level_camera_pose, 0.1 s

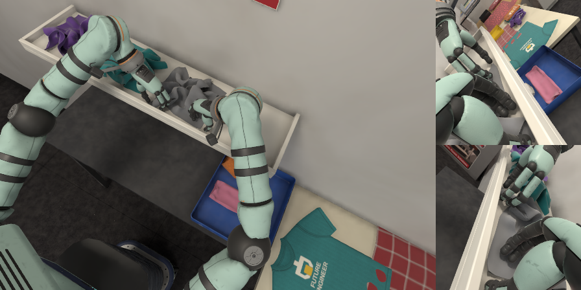R 17 561 353, -3 100 3, -67 -4 74, 34, tips 13 16 104, 18 63 105, 3 63 105. L -117 560 412, 3 100 -1, -90 3 42, 33, tips 13 -17 104, 18 -63 105, 3 -63 105. Base. Camera 1776, 10 89 45, 99 -12 0
R504640338497600503433496574034t500500500i500500500m500500500 L471640353503600499410503542033t500500500i500500500m500500500 B500500500

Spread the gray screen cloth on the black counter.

R504640338497600503433496574029t500507499i500496500m500497499 L471640353503600499410503542028t500493499i500504499m500503500
